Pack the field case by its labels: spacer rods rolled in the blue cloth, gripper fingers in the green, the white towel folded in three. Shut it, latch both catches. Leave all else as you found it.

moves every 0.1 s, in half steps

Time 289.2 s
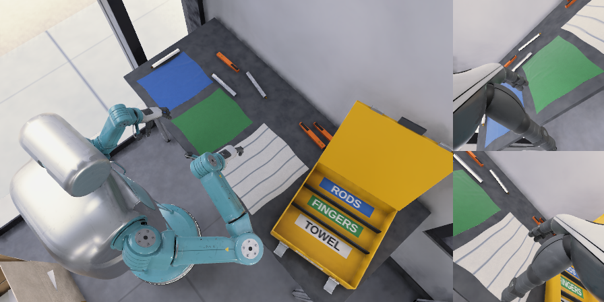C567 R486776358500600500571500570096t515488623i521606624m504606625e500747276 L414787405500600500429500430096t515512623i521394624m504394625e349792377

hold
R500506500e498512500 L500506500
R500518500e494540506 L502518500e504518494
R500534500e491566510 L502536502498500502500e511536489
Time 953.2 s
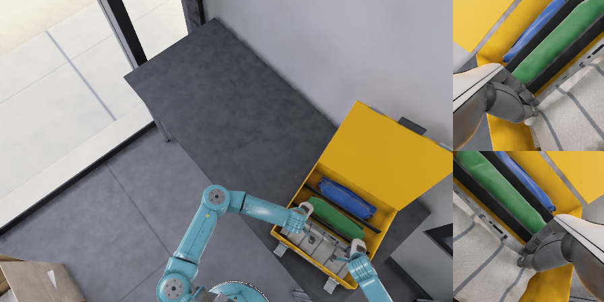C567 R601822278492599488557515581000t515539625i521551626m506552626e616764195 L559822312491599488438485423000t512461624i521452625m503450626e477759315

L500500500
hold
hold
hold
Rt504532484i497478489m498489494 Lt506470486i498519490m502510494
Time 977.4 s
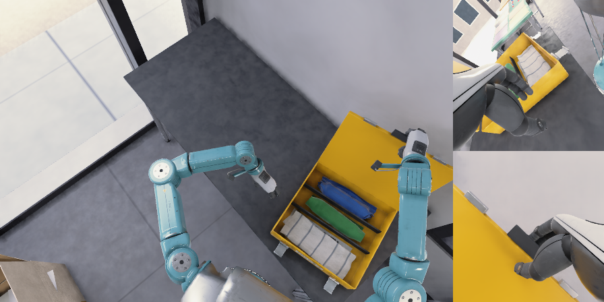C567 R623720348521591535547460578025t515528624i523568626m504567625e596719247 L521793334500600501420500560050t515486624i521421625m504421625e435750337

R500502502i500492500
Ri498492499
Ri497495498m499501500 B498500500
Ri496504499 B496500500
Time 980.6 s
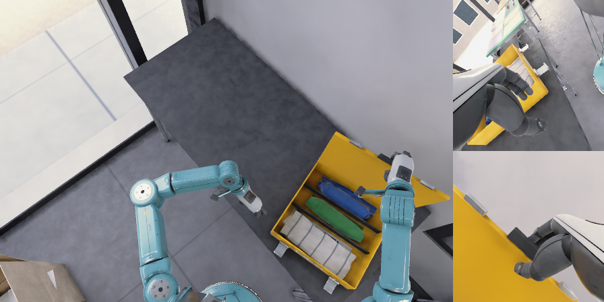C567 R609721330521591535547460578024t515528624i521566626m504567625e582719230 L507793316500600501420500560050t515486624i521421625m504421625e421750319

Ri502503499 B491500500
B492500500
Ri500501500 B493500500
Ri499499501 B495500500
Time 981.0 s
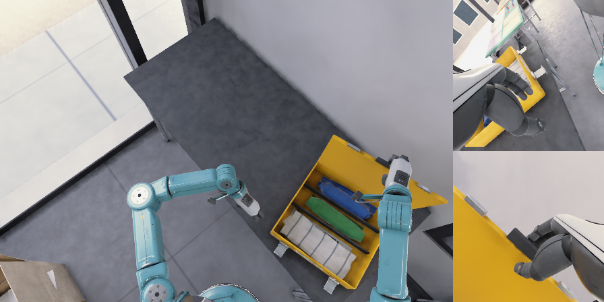C567 R607721327521591535547460578025t515528625i522569625m504567625e580719227 L505793314500600501420500560050t515486624i521421625m504421625e419750316

B496500500
hold
B499500500
B498500500
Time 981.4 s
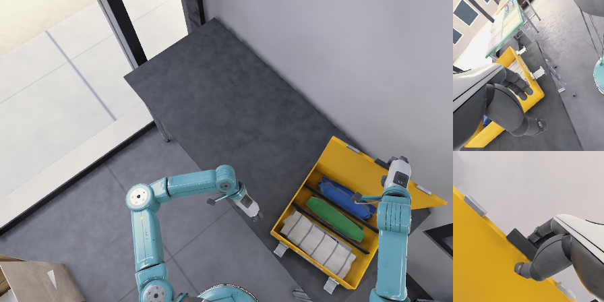C567 R606721326521591535547460578025t515528624i521568626m504567625e580719226 L505793313500600501420500560050t515486624i521421625m504421625e418750315

B496500500
B494500500
B492500500
B491500501
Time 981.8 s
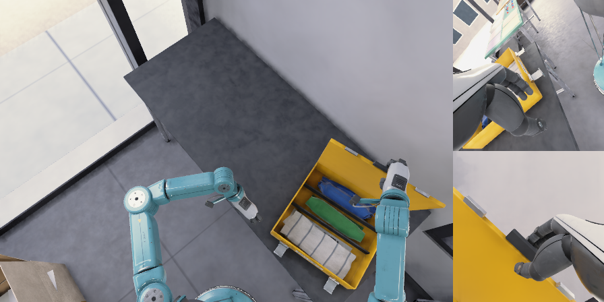C567 R605721324521591535547460578025t515528624i521568626m504567625e578719224 L503793311500600501420500560050t515486624i521421625m504421625e417750313

B492500501
B493500500
B496500499
hold
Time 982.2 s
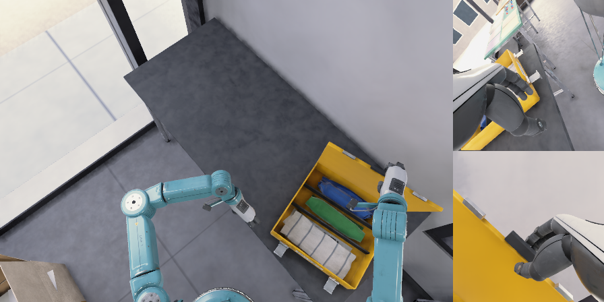C567 R603721322521591535547460578025t515528624i521567626m504567625e576719221 L501793308500600501420500560050t515486624i521421625m504421625e415750311

hold
hold
hold
R498500498
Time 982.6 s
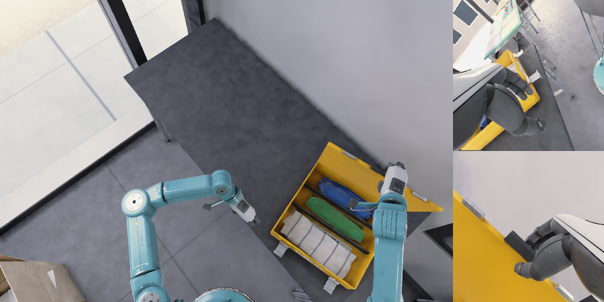C567 R603721322521591535547460578025t515528624i521567626m504567625e576719221 L501793309500600501420500560050t515486624i521421625m504421625e415750311

R492504492502502498500
R485510481504502498500
R476516467506502496500
R471520456506502496500
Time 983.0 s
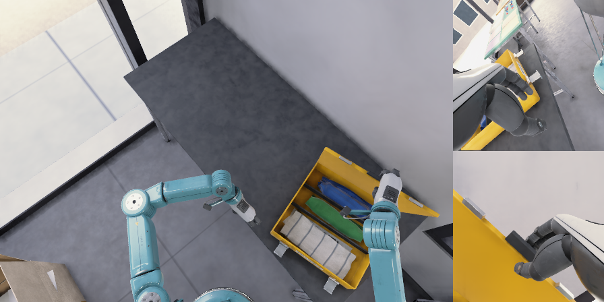C567 R599723317524590538547455576025t515528624i521567626m504567625e583723217 L501793309500600501420500560050t515486624i521421625m504421625e415750311

R467524452508502496500
R465526454508502494500
R467528456508500494500
R469530456508500494500
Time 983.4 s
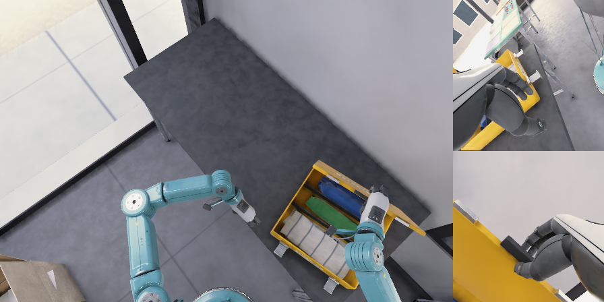C567 R592729307528585544546448572025t515528625i521567626m504567625e592730207 L501793309500600501420500560050t515486624i521421625m504421625e415750311

R469532456508500494500e526522465
R468534458508500494500e524518463
R470536460508500494500e520522469
R470536460508500494500t500500499
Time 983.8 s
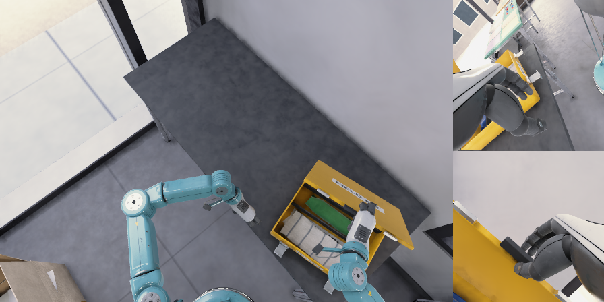C567 R585736298532581550543441568025t515527625i521567626m504567625e598735200 L501793309500600501420500560050t515486624i521421625m504421625e415750311

R472538462508500494500
R472540462508500494500t500501499
R474542464508500494500
R474544466508500496500t500503500
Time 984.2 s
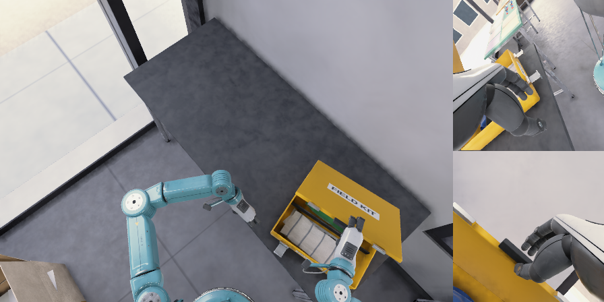C567 R579744290535576555540434564026t515527624i521567626m504567625e600742195 L501793309500600501420500560050t515486624i521421625m504421625e415750311

R476544467506500496500t500504501
R476546469506500496500
R478548469506500496500t501504501e503526488
R478550471506500496500
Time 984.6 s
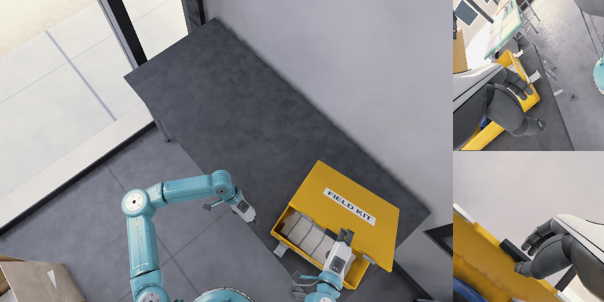C567 R574754283537571559538430560024t515529625i521567626m504568625e602748192 L501793309500600501420500560050t515486624i521421625m504421625e415750311

R480550473506500496500t501501499
R481552475504500496500t500500498
R481554475504500496500t500496498
R481554477506500496500t500496497e496534492
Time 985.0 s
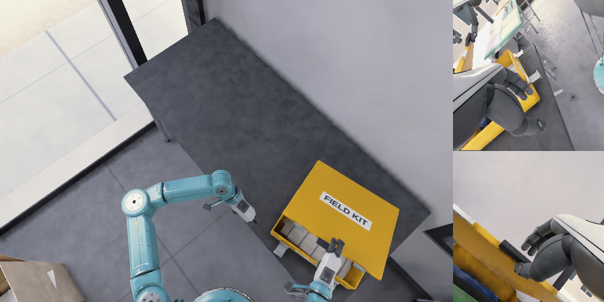C567 R570766278539568562536426557026t515526624i521567626m504568625e601757190 L501793309500600501420500560050t515486624i521421625m504421625e415750311

R483554479506500496500t500497498e494532492
R485554479506500496500t500500499e492536492
R487556481506500496500t500504501e490538491
R487558483506500496500e490538491
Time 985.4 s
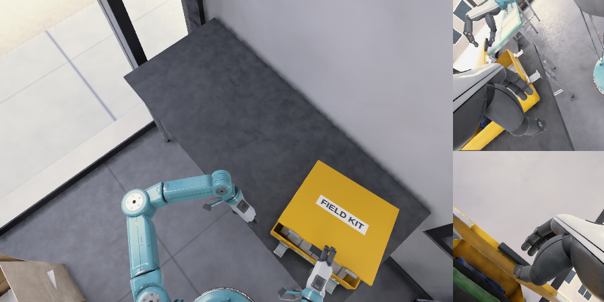C567 R567776274541564565534423554029t515523623i521567626m504568625e600764187 L501793309500600501420500560050t515486624i521421625m504421625e415750311

R487558483504500496500
R489558485504500496500
R493552490
R494546492
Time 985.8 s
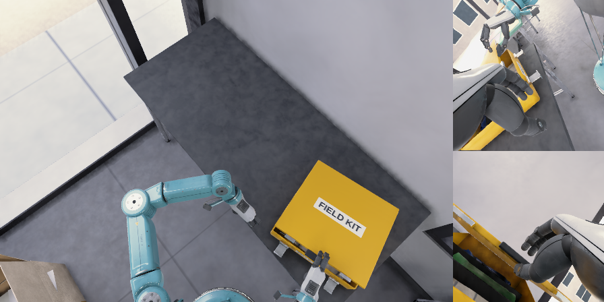C567 R565789271542561567532420551027t515526624i521567626m504568625e598772185 L501793309500600501420500560050t515486624i521421625m504421625e415750311

R496534496e494514498
R496524496500500500500e496506502
hold
R500504500
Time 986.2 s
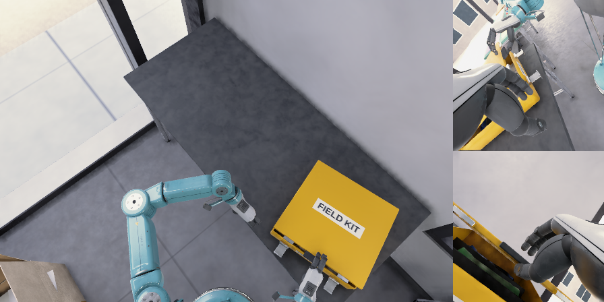C567 R564794270542560568532420551027t515526624i521567626m504568625e597775185 L501793309500600501420500560050t515486624i521421625m504421625e415750311

R500500500
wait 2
R500502500
R500506500
R500508500
R500510500
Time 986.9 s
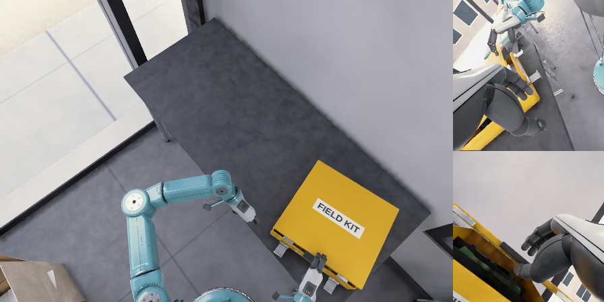C567 R564795270542561567532420551027t515526624i521567626m504568625e597775184 L501793309500600501420500560050t515486624i521421625m504421625e415750311

R500510500
R500512500
R500512500
R500510500
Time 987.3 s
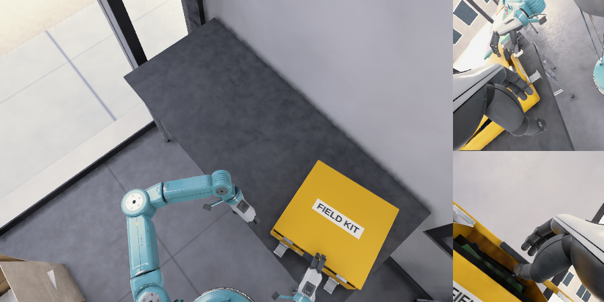C567 R564798270542561567532420551027t515526624i521567626m504568625e596777184 L501793309500600501420500560050t515486624i521421625m504421625e415750311

R500510500
R500512500500500498500
R500512500
R500510500
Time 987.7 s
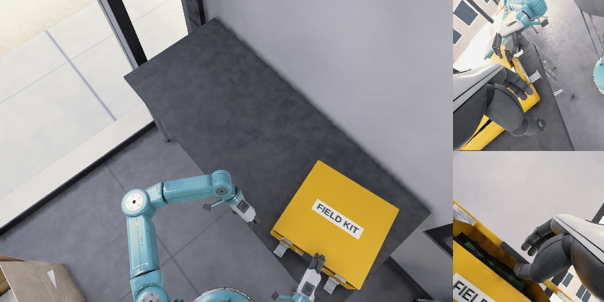C567 R564800270543560567532420551027t515526624i521567626m504568625e595778184 L501793309500600501420500560050t515486624i521421625m504421625e415750311

R500510500
R500512500
R500512500
R500512500
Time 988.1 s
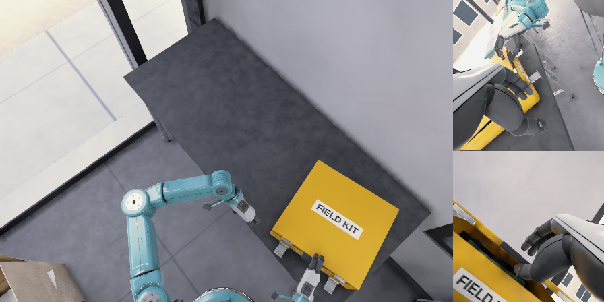C567 R564802270543560568532420551027t515526624i521567626m504568625e595779183 L501793309500600501420500560050t515486624i521421625m504421625e415750311

R500510500
R498510500e498500506
R498510500
R500510500
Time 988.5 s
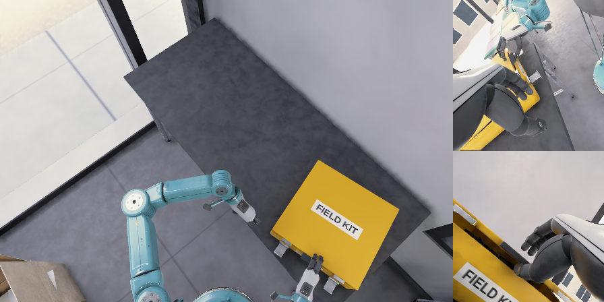C567 R564805270543560568531420551027t515526624i521567626m504568625e594780184 L501793309500600501420500560050t515486624i521421625m504421625e415750311

R500512500
R500512500
R500512500
R500512500
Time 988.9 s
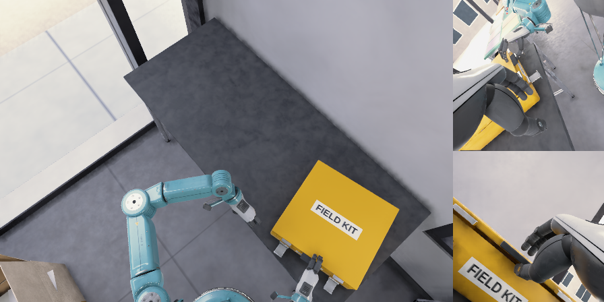C567 R564807270543560568532420551027t515526624i521567626m504568625e594781183 L501793309500600501420500560050t515486624i521421625m504421625e415750311

R500510500
R500510500
R500512500
R500512500
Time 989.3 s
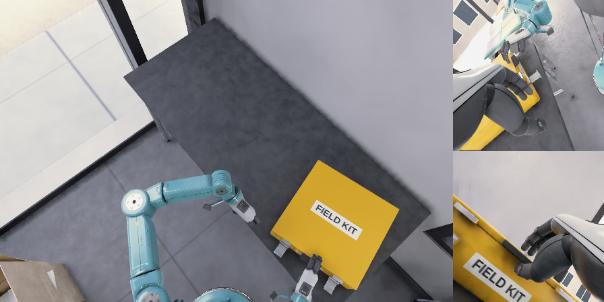C567 R564810270543560568532420551025t515527624i521567626m504568625e593782183 L501793309500600501420500560050t515486624i521421625m504421625e415750311

R500508500500502500500
R500506500
hold
Ri499499499m499499500
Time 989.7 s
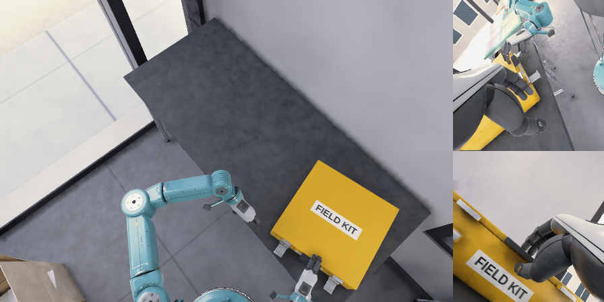C567 R564811270543560567532420551026t515528624i521568625m504568626e593783183 L501793309500600501420500560050t515486624i521421625m504421625e415750311

Rm499498499
Ri499498498m499497499
Lt502486500i500488500m500487500
Ri500497500m500496499 Li500491501m500485501
Ri501498501m501495499 Li501485499m500484501
Ri502496501m502495499 Li502485498m500484499
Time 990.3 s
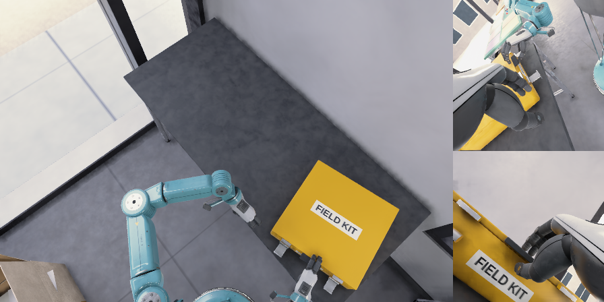C567 R564811270544560567532420550025t515528624i521567625m503568625e593783184 L501793309500600501420500560050t517473624i521410626m504406626e415750311

Ri502498501m502495499 Lt500498500i502485497m500484498
Ri501499501 Li502485496m500484497
Ri500501501 Li501485495m500484496
Ri498502500m499497499 Li501485494m500485495
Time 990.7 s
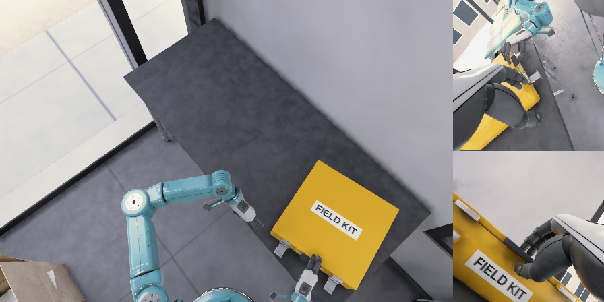C567 R564811270544559568532420550024t515528624i522566626m505566625e593783183 L501793309500600501420500560066t517472624i523393622m504389624e415750311

Ri497503499m498498499 Li501486493m500485494
Ri497506499m497499499 Li501486492m500485493
Ri498505499 Li501488492m500487493
Ri501500500m498499499 Li501489492m500490495
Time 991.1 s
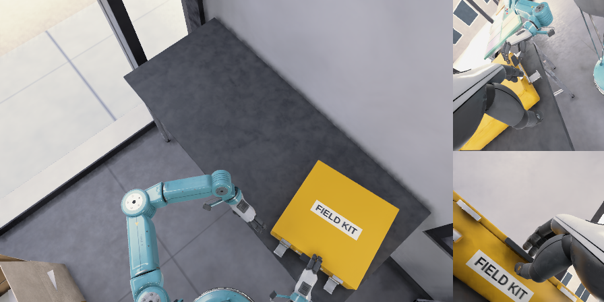C567 R564811270544560567532420551027t515528624i519572625m503568625e593783184 L501793309500600501420500560086t517471624i525372612m504367615e415750311

Ri502496500m500499499 Li501492493m500493496
Rm502498499 L500502498500498498500i501492492m500495497
Rm504497500 L502506492498492494500i501493493m501495497
Ri500498500m504496501 L505510486497486490500i501494494
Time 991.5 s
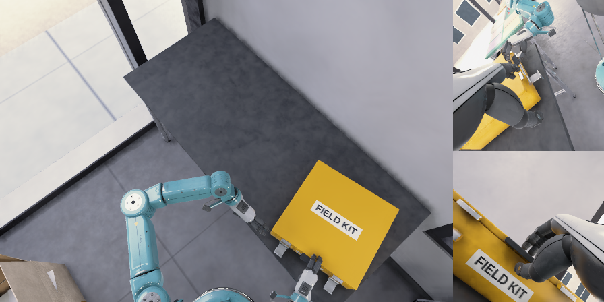C567 R564811270544560567532420551026t515528624i521569626m504568625e593783183 L502793308502600500418502558096t517472624i526362602m504359611e413751311

Ri500497500m503496501 L507514480495480484500m500497499
Ri500496499m501495500 L507516476493476480500t500498500m500497499
Ri500496499m499495499 L508516474491474479500t500500499m500497499
Rm497495498 L508518474491474479500t500501500m500496497
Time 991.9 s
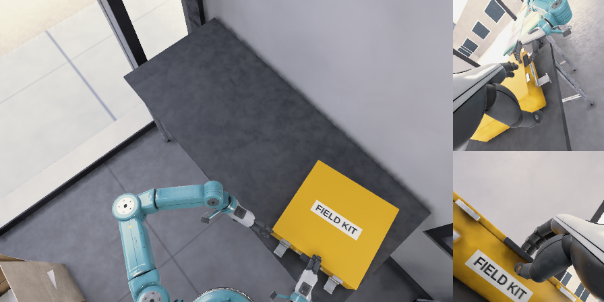C567 R564811270544560567532420550024t515528624i521566625m506567626e593783183 L504797303515599497411515543096t517471624i527358599m504355609e406753307

Ri500498499m497495497 L508518474493474480500t503503501m500495497
Ri500499500m497496497 L508518472493474480500t506502501m500495496
Ri500501500m497497497 L508520472493474480500t506502501
R500504498i500502501m499498498 L508520474493474478500t504502500
